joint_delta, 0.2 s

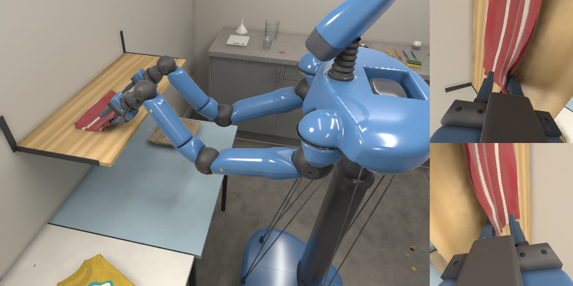R joints -11 63 78 -5 -91 -83, 810 -92 1207, 76 6 -64, 64 0 77, 34. L joints -11 63 77 -6 -91 -83, 810 91 1206, 76 -5 -64, -65 0 -76, 34. Torso joints 597. Base. Camera 238 931 1851, 15 -77 -62, -98 -21 2

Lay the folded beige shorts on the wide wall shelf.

R497486535495483498503 L498485536500483501503
